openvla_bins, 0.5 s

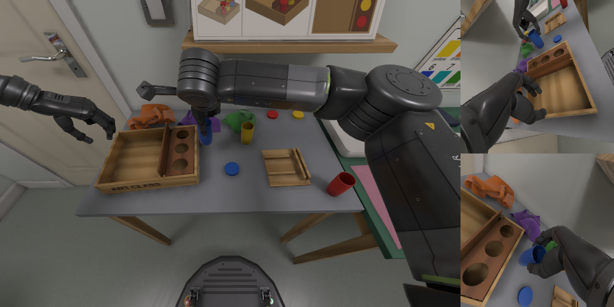R -79 -84 485, -1 62 78, -11 -78 62, 36, tips 15 19 125, 23 69 125, 6 70 125, -10 43 56, -22 42 51. L -373 -47 452, 0 61 79, -91 33 -26, 35, tips 15 -22 124, 24 -71 125, 6 -72 125, -10 -40 66, -22 -39 59. Base. Head 0 42. Camera 469, 0 -62 -79

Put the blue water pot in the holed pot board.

76 109 144 127 126 126 56 128 128 128 128 128 128 128 128 128 128 128 128 128 128 128 128 128 128 128 128 128 93 128 128 128 128 128 128 128 128 128 128 128 128 128 128 128 128 128 128 128 128
